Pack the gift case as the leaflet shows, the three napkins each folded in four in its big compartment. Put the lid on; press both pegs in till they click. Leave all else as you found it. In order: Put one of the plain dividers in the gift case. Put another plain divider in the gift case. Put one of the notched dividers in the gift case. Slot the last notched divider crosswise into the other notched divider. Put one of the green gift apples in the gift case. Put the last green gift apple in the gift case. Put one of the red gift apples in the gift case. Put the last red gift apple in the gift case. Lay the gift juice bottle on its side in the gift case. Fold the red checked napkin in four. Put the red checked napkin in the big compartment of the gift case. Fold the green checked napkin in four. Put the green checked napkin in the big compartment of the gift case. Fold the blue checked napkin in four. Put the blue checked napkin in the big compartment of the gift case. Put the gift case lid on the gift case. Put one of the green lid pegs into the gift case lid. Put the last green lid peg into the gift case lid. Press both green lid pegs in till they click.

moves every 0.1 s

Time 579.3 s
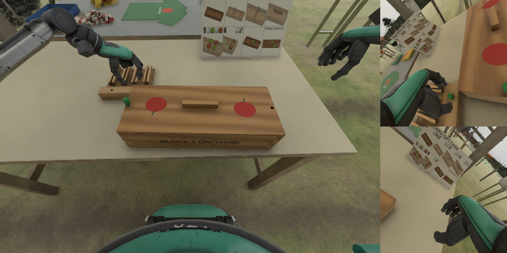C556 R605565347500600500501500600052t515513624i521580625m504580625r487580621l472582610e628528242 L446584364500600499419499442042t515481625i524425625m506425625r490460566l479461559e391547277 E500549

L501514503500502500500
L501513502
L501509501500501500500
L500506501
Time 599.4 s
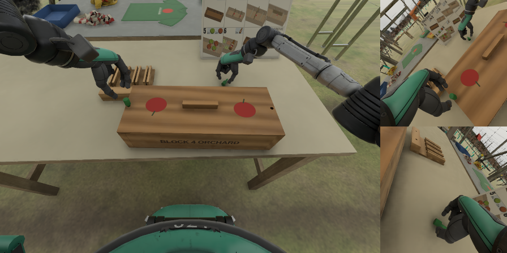C556 R540604385500600501418500557018t515523624i515570625m506543574r490540566l478539560e586549294 L451566330500600500465500406031t515476624i524430625m507431625r490460566l479461559e376528255 E500549

R501505499i500501500
R501503500500501500500
hold
hold
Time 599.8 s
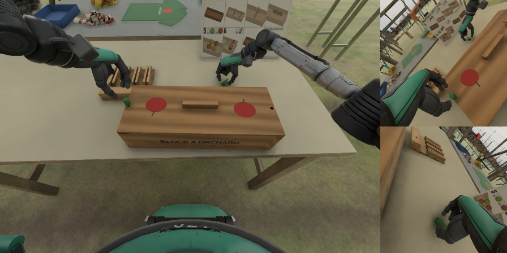C556 R540605385500600500418500557019t515523624i515571625m506544574r490540566l478539560e586549294 L451566330500600500465500406031t515476624i524430625m507431625r490460566l479461559e376528255 E500549

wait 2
R500500499
R500501499
R500502499
R500502500
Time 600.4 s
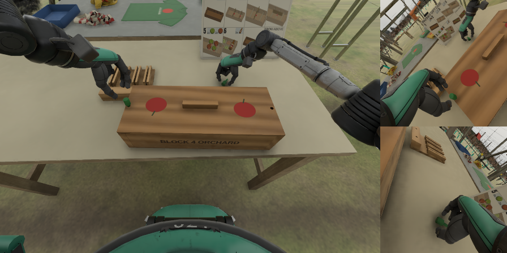C556 R540606384500600500418500557019t515523624i515571625m506544574r490540566l478539560e586550294 L451566330500600500465500406031t515476624i524430625m507431625r490460566l479461559e376528255 E500549

R500502500
R500502500
R500502500
R500502500
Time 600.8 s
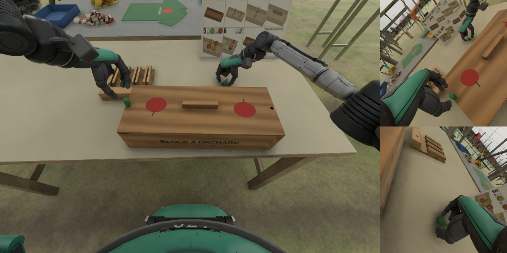C556 R540607385500600500418500557019t515523624i515571625m506544574r490540566l478539560e586550294 L451566330500600500465500406031t515476624i524430625m507431625r490460566l479461559e376528255 E500549

R500502499
R500502499499500500500
R500502499
R500502500
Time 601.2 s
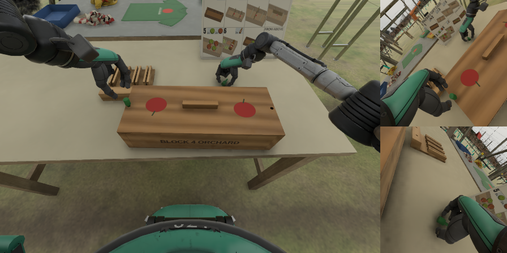C556 R540608384500600500418500557019t515523624i515570625m506544574r490540566l478539560e585550294 L451566330500600500465500406031t515476624i524430625m507431625r490460566l479461559e376528255 E500549

hold
R500500500
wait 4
Ri499501501
hold
R500499500
R500500501500499500500i500502500
R499499501
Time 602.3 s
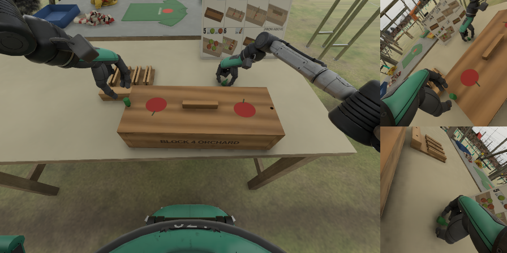C556 R540607385500600500418500557020t515523624i515571626m506543574r490540566l478539560e585550294 L452566330500600500465500406031t515476624i524430625m507431625r490460566l479461559e376528255 E500549

hold
hold
Ri500499500
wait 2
Rt500502501i500495500
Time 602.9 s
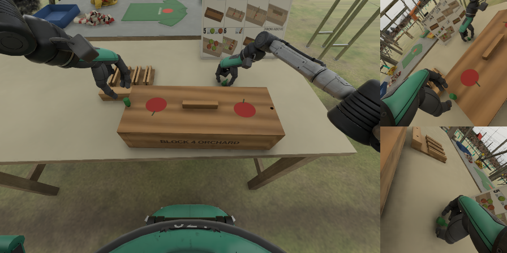C556 R540607385500600500418500557020t515523624i515571626m506543574r490540566l478539560e585550294 L451566330500600500465500406031t515476624i524430625m507431625r490460566l479461559e376528255 E500549

Rt500503501i500493500
Rt500504500i500493499
Rt500506500i500493500
Rt500505500i500494500
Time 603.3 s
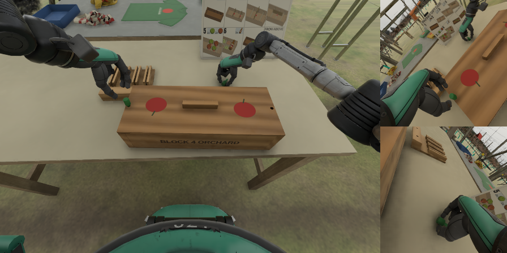C556 R540607385500600500418500557010t515528625i515562626m506543574r490540566l478539560e585550294 L451566330500600500465500406031t515476624i524430625m507431625r490460566l479461559e376528255 E500549

Rt500505500i500495500
Rt500505500i501493500
Rt501503499i501496499
Rt501507498i502492497m500500498r500500498l501500498
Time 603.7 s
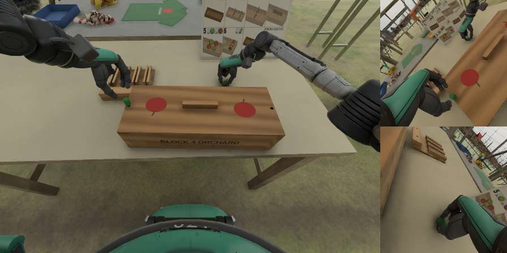C556 R540607385500600500418500557007t515530625i516559626m506544574r490540566l478539560e585550294 L451566330500600500465500406031t515476624i524430625m507431625r490460566l479461559e376528255 E500549

Rm500500497r500500497
Rt501510497i501491497m500500497r500500497l501500497
Rm500500497r500500497
Rt501509498m500500497r500500497l500500497
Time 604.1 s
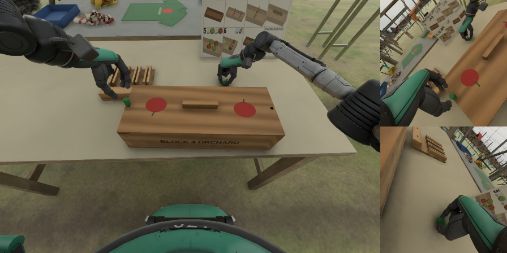C556 R540607385500600500418500557006t515531624i516559626m506544570r490540562l479539556e585550294 L451566330500600500465500406031t515476624i524430625m507431625r490460566l479461559e376528255 E500549

hold
Rm500500497r500500497l500501498
hold
Ri501492498m500500497r500501498l500501498
hold
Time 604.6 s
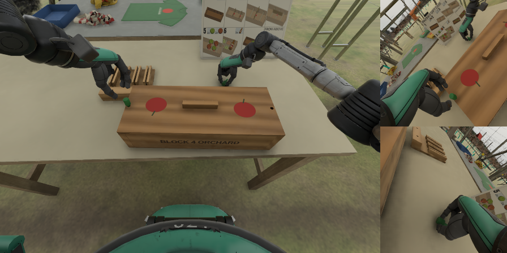C556 R540607385500600500418500557006t515530625i516559626m506544567r490540559l479540553e585550294 L451566330500600500465500406031t515476624i524430625m507431625r490460566l479461559e376528255 E500549

R500499500
R500498500m500501498r499501499l500501499
R500496500
R500493500
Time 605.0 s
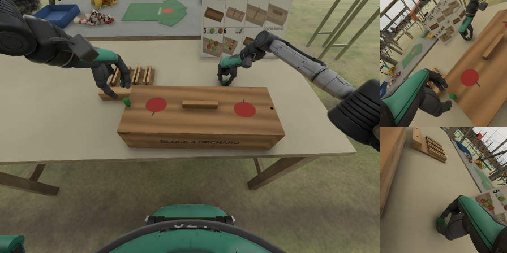C556 R540607385500600500418500557006t515531625i516559626m506545564r490541558l478541552e585550294 L451566330500600500465500406031t515476624i524430625m507431625r490460566l479461559e376528255 E500549

R501490500
R501487499500501501500
R502483498
R503479498499501502500
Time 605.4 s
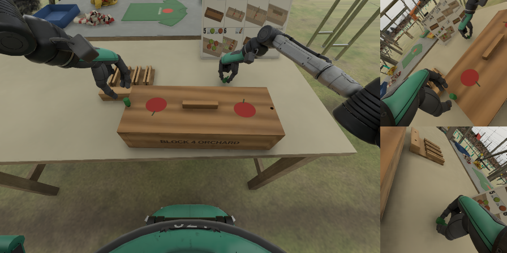C556 R540602384499600500418500557006t515531625i516559626m506545564r490542558l478541552e587548294 L451566330500600500465500406031t515476624i524430625m507431625r490460566l479461559e376528255 E500549

R504476497498502502500
R504474496497502502500
R504472496496502502500
R504472497496502502500
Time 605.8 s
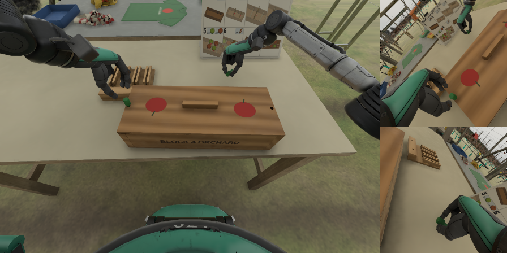C556 R542592383497600496420499559006t515531625i516559626m506545564r490542558l478541552e589545294 L451566330500600500465500406031t515476624i524430625m507431625r490460566l479461559e376528255 E500549

R505473496496503503500
R507474494496504504500
R510478492495506506500
R512481491493507508500e513494493
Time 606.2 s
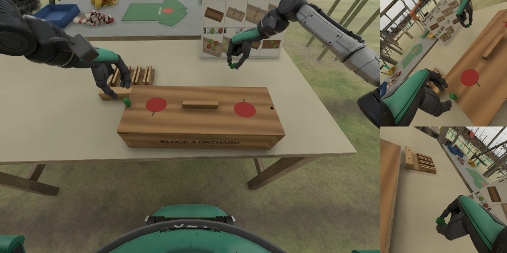C556 R544582381491599491423499564006t515531625i516559626m506545564r490542558l478541552e593542292 L452566330500600500465500406031t515476624i524430625m507431625r490460566l479461559e376528255 E500549

R514484489491508510500
R516485488491509511500
R517487486490510512500
R517487486490510512500
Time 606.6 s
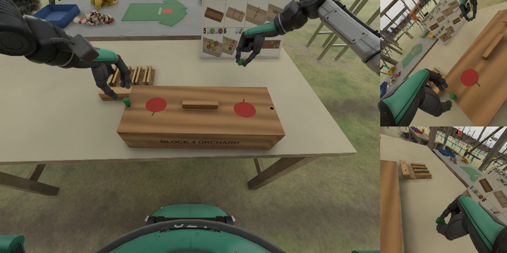C556 R550576376475595482432496573006t515531625i516559626m506545564r490542558l478541552e599541288 L452566330500600500465500406031t515476624i524430625m507431625r490460566l479461559e376528255 E500549

R517488486490510512500
R517488486490509512500
R517488486490509512500
R517488486490510512500
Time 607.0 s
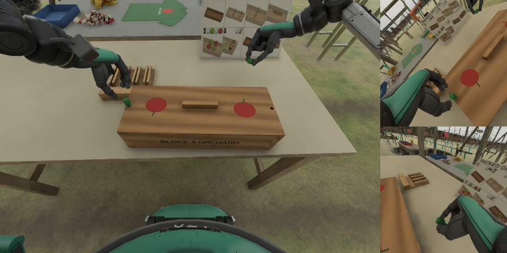C556 R556570370457586474443497582006t515531625i516559626m506545564r490542558l478541552e605543283 L451566330500600500465500406031t515476624i524430625m507431625r490460566l479461559e376528255 E500549

R517489485491510512500
R516490484491509513500
R514493483492508514500
R512496481493508514500
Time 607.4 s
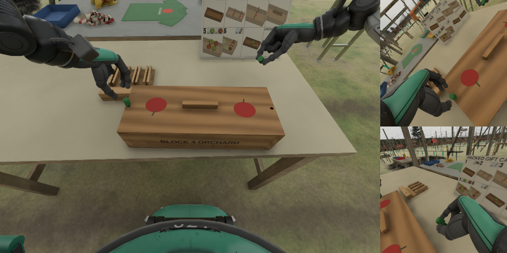C556 R561566363439574471455498589006t515531625i516559626m506545564r490542558l478541552e612544275 L451566330500600500465500406031t515476624i524430625m507431625r490460566l479461559e376528255 E500549

R511499479494508514500e519502472
R510501478494507515500e518502470
R510502478495507516500e517501470
R509503477495507516500
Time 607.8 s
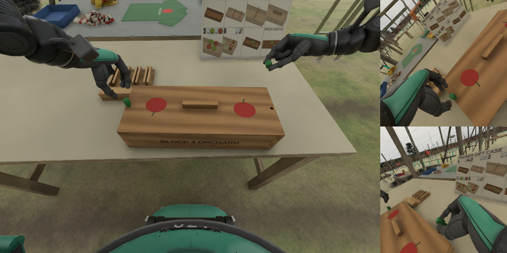C556 R565566355423557473465497594006t515531625i516559626m506545564r490542558l478541552e619545263 L451566330500600500465500406031t515476624i524430625m507431625r490460566l479461559e376528255 E500549

R509502477495507515500
R509502477495507515500
R509503476495507516500
R509503476495507516500
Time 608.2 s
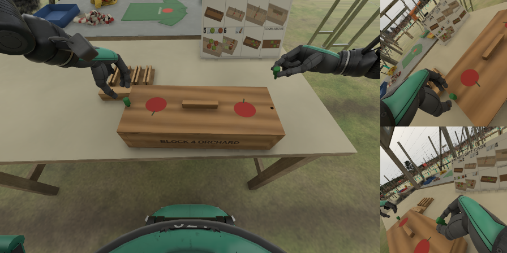C556 R567565346410538479476497597006t515531625i516559626m506545564r490542558l478541552e625543250 L451566330500600500465500406031t515476624i524430625m507431625r490460566l479461559e376528255 E500549

R507503479496506514500e506498476
R505502483496504511500e503505478
R503504485497504510500e500515480
R503505485497504510500e498520479
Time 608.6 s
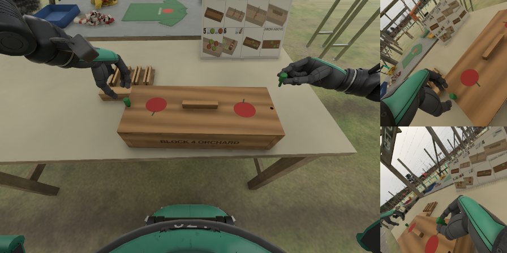C556 R569566339404522484483499599006t515531625i516559626m506545564r490542558l478541552e627544241 L451566330500600500465500406031t515476624i524430625m507431625r490460566l479461559e376528255 E500549

R502507483498504510500e497521477
R500507483498504510500e495522477
R497508484498504509500e493524478
R496508486499503508500e491524480
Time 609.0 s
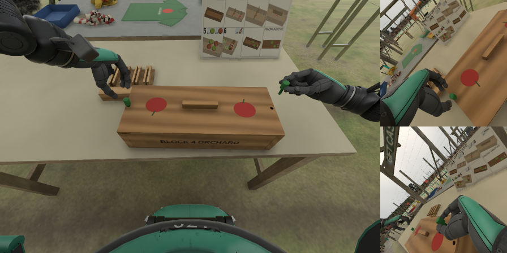C556 R569568333401508489489500599006t515531625i516559626m506545564r490542558l478541552e625552231 L451566330500600500465500406031t515476624i524430625m507431625r490460566l479461559e376528255 E500549

R496509487499502507500e491521483
R497507489499502506500e492517486
R498507492e493515490
R499506495500500502500e494512494
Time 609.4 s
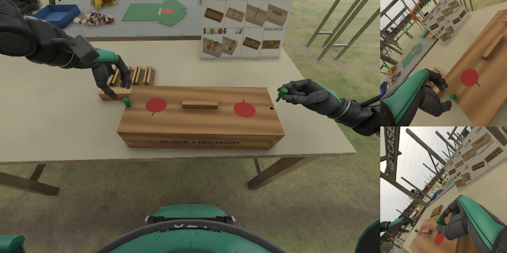C556 R567571329400500492492500600006t515531625i516559626m506545564r490542558l478541552e622560225 L451566330500600500465500406031t515476624i524430625m507431625r490460566l479461559e376528255 E500549

R498505497e495510497
R499503499e495509498
R499503499e495508498
Re497505499
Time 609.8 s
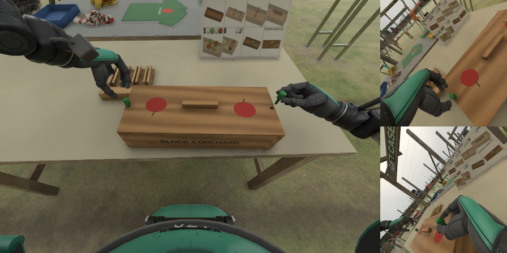C556 R567572328400499492492500600006t515531625i516559626m506545564r490542558l478541552e619564224 L451566330500600500465500406031t515476624i524430625m507431625r490460566l479461559e376528255 E500549

hold
hold
hold
hold
R500501500
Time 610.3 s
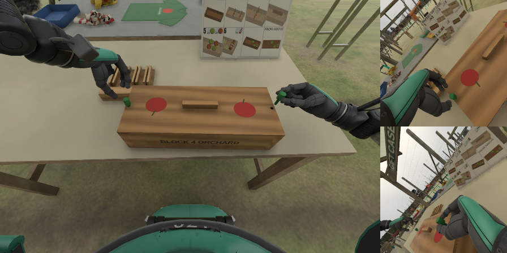C556 R567573328400500492492500600006t515531625i516559626m506545564r490542558l478541552e619564224 L451566330500600500465500406031t515476624i524430625m507431625r490460566l479461559e376528255 E500549

R499502500e496506499
R499503500e494510498
R498504500e493511498
R498505500e494509499
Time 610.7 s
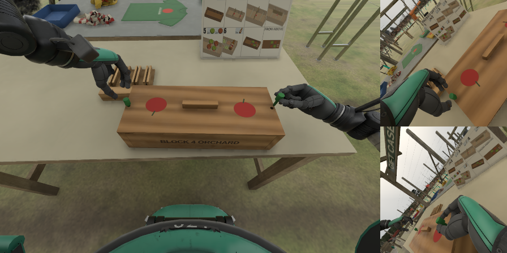C556 R566574328400500492492500600006t515531625i516559626m506545564r490542558l478541552e617567224 L451566330500600500465500406031t515476624i524430625m507431625r490460566l479461559e376528255 E500549

R499504500e494508499
R500504500e494508499
R500504500e494509499
R499504500e495508499
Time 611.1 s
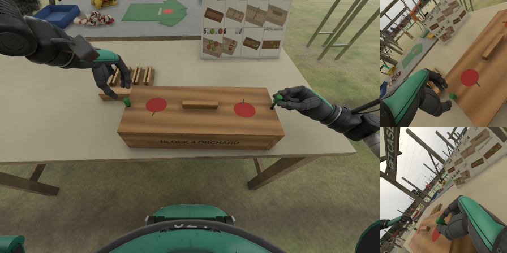C556 R566576328400500492492500600006t515531625i516559626m506545564r490542558l478541552e615571224 L451566330500600500465500406031t515476624i524430625m507431625r490460566l479461559e376528255 E500549

Re495507499
R500501500
hold
hold
hold
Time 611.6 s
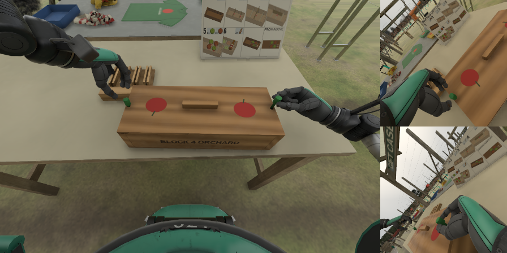C556 R566577328400500492492500600006t515531625i516559626m506545564r490542558l478541552e614573224 L451566330500600500465500406031t515476624i524430625m507431625r490460566l479461559e376528255 E500549

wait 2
R500500499e496505498
R500501499e493508498
R500502499e493509498
R500502500
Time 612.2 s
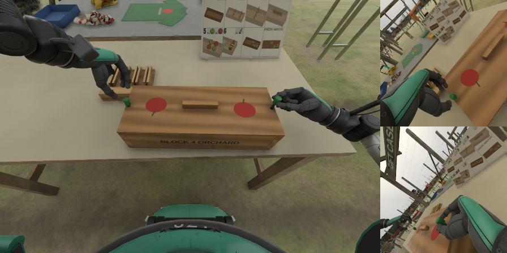C556 R566577328400500492492500600006t515531625i516559626m506545564r490542558l478541552e612575224 L451566330500600500465500406031t515476624i524430625m507431625r490460566l479461559e376528255 E500549

R500504500
R500503500
R500503500
R500503500
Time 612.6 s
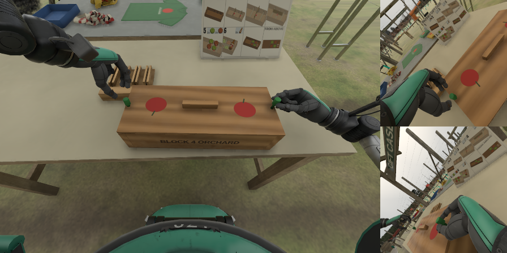C556 R566578327400500492492500600006t515531625i516559626m506545564r490542558l478541552e611575224 L451566330500600500465500406031t515476624i524430625m507431625r490460566l479461559e376528255 E500549

R500503500
R500503500t500508498i502491497r500501500
R500503500
R500504500
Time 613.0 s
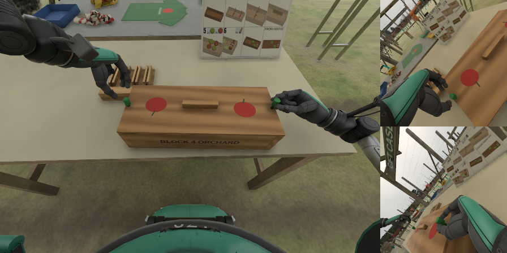C556 R566579328400500492492500600007t516530625i516558626m506545564r490542558l478541552e611576224 L451566330500600500465500406031t515476624i524430625m507431625r490460566l479461559e376528255 E500549

R500500500
hold
hold
hold
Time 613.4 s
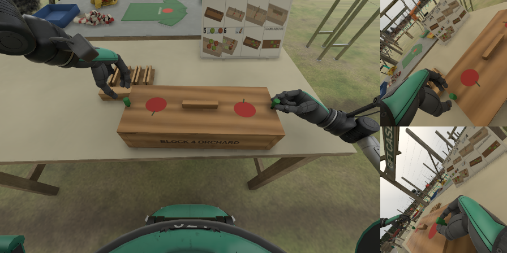C556 R566579328400500492492500600007t515530625i517558626m506545564r490542558l478541552e611576224 L451566330500600500465500406031t515476624i524430625m507431625r490460566l479461559e376528255 E500549

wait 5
R500500500
R500501500
hold
R500502499
hold
R500502500
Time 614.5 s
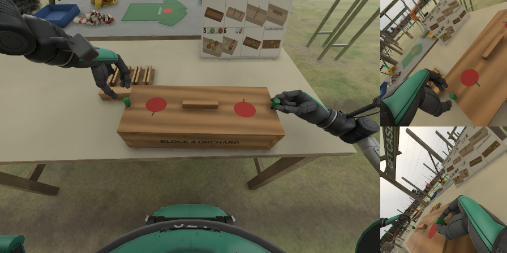C556 R566580327400500492492499600007t515530625i517558626m506545564r490542558l478541552e611576224 L451566330500600500465500406031t515476624i524430625m507431625r490460566l479461559e376528255 E500549

R500503500
hold
hold
hold
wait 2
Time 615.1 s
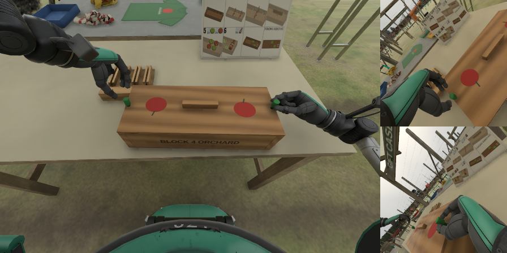C556 R566580327400500492492500600007t515530625i517558626m506545564r490542558l478541552e610576224 L451566330500600500465500406031t515476624i524430625m507431625r490460566l479461559e376528255 E500549

Rt501508498i500493498
Rt500504499i500497499
Rt500499500i501500500
Ri501501500
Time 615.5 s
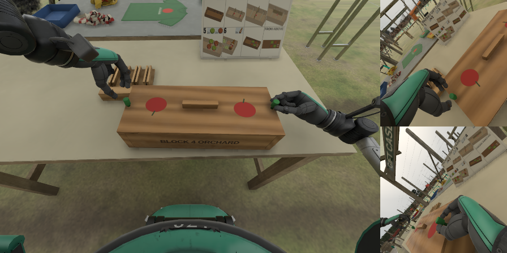C556 R566580327400500492492500600008t515529625i517560626m506545564r490542558l478541552e610576224 L451566330500600500465500406031t515476624i524430625m507431625r490460566l479461559e376528255 E500549

Rt500498500i500501500
Rt500498500i499502500
hold
Rt500500499m500500501
Rt500503500i500502500m500498504r500500503l500499504
Rt499500500i499504499m500499504r500500504l500499503
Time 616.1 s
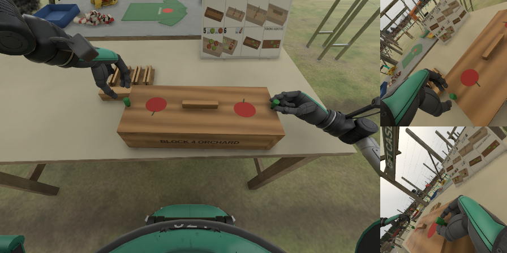C556 R566580327400500492492500600010t515529624i516563626m507544567r490542559l478541554e610576224 L451566330500600500465500406031t515476624i524430625m507431625r490460566l479461559e376528255 E500549

Rt500499500m500498505r500500504l500500503
Rt500499500m500498504r500497504l501498503
Rm500499504r500498504
Rt500497500i500503500r500499503l501499503
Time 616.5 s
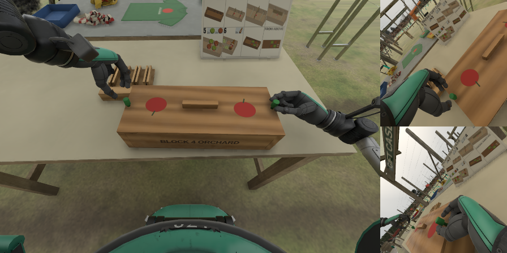C556 R566580327400500492492500600011t515528625i515566625m507542572r490540565l479539558e610576224 L451566330500600500465500406031t515476624i524430625m507431625r490460566l479461559e376528255 E500549

hold
Rm500501501r500500501
Rm500501501
Rt500497500i499504500m500501501
Rm500501501
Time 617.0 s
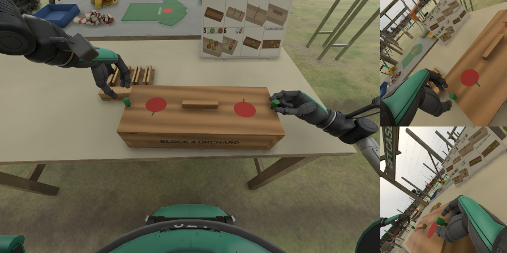C556 R566580327400500492492500600017t515524624i515569625m507543573r490540566l479539559e610576224 L451566330500600500465500406031t515476624i524430625m507431625r490460566l479461559e376528255 E500549

hold
hold
Rt500497500i500502500
hold
hold
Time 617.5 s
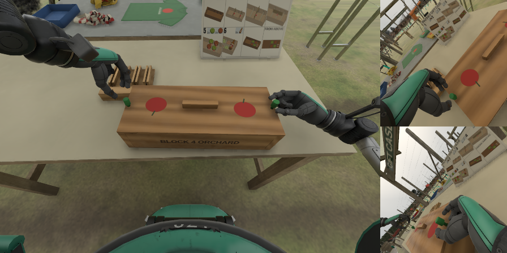C556 R566580327400500492492500600024t515520624i515573625m507544574r490540566l479539559e610576224 L451566330500600500465500406031t515476624i524430625m507431625r490460566l479461559e376528255 E500549

hold
R500498500t500499500i500501500
R501496500
R503492500i500501500
R505488500
